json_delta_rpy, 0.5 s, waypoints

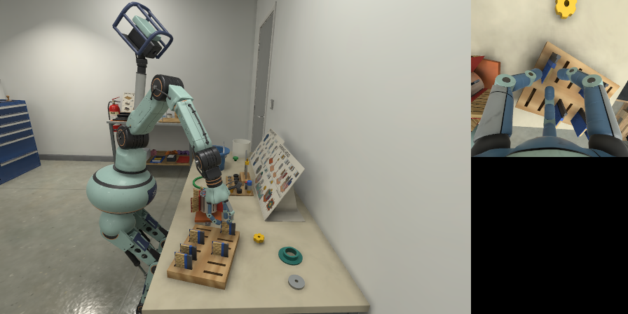R 431 -386 96, 26 -6 -96, -25 -97 -1, 29, tips 0 -23 147, 20 12 146, -19 11 146. Base. Camera 407 -1137 612, 7 94 -33, 100 -6 5

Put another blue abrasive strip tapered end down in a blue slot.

{"arm": {"position": {"x": 0.1, "y": -0.2, "z": -20.6}, "grip": 0.10, "thumb": {"thumb_x": 0.0, "thumb_y": 8.9, "thumb_z": -0.1}, "index": {"index_x": -6.1, "index_y": -3.5, "index_z": 0.0}, "middle": {"middle_x": 5.1, "middle_y": -3.5, "middle_z": 0.0}}, "base": {"forward": 0.3, "left": 0.4, "turn_left": 0.0}}
